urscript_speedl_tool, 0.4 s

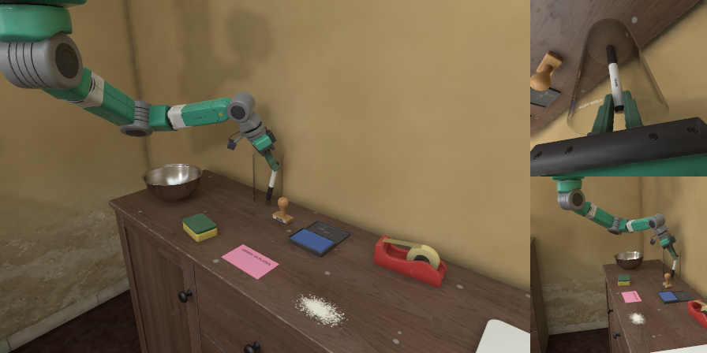R 28 371 1023, 44 88 14, -29 -1 96, 16. Base. Camera 497, 0 37 93, 100 0 0

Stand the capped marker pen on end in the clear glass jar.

speedl(in_tool([-0.002, 0.001, 0.000, 0.02, 0.00, -0.01]), a=5)
rq_move(179)
set_base([0.000, 0.000, 0.000])
